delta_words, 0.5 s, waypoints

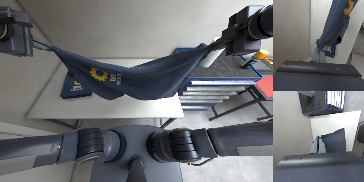R 298 202 331, 0 79 62, 0 62 -79, 5. L -342 204 331, 0 79 62, 0 62 -79, 3. Base. Head 0 57. Camera 1587, 0 84 54, 100 0 0

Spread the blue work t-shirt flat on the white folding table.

R right 1 down 1 tipaway 0 close 5 L right 2 away 1 open 2 B500500500
